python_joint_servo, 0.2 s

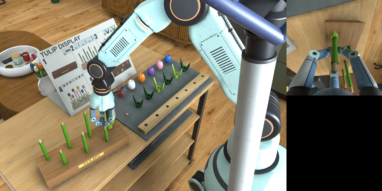R joints -22 24 107 4 36 -120, 423 205 99, 3 12 -99, -74 66 6, 3, tips 0 -10 147, 9 6 148, -7 4 146. Torso joints 216. Base. Camera -118 590 833, 48 -55 -68, -76 -65 0
arm.servo_j([-0.381, 0.416, 1.874, 0.065, 0.622, -2.087])
arm.gripper.move(0.003)
arm.move_thumb(0.000, -0.010, 0.147)
arm.move_index(0.009, 0.006, 0.148)
arm.move_middle(-0.007, 0.004, 0.146)
torso.move(0.216)
base.move(0.000, 0.000, 0.000)

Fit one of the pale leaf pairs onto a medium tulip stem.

arm.servo_j([-0.382, 0.415, 1.876, 0.064, 0.620, -2.087])
arm.gripper.move(0.010)
arm.move_thumb(0.000, -0.014, 0.147)
arm.move_index(0.013, 0.008, 0.148)
arm.move_middle(-0.011, 0.006, 0.146)
